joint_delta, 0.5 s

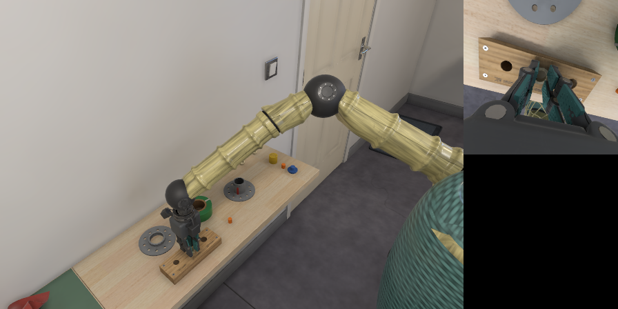R joints 118 -18 54 76 -47 -59 64, 659 367 53, 0 1 -100, 15 -99 -1, 18. Torso joints 603. Camera 25 653 919, 64 -48 -60, -62 -78 -4

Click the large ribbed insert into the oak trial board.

R511516510508500488495505
